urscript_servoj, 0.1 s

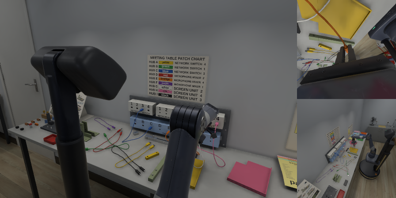R joints 4 33 66 24 102 -131, 490 59 143, -31 41 -85, -79 -61 -1, 12. Torso joints 337. Base. Camera -265 -133 640, 85 44 -29, 46 -89 -1
servoj([0.0687, 0.5763, 1.1446, 0.4131, 1.7828, -2.2893])
rq_move(227)
set_torso([0.337])
set_base([0.000, 0.000, 0.0000])

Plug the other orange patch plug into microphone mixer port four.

servoj([0.0594, 0.5493, 1.1682, 0.4893, 1.6844, -2.0698])
rq_move(254)
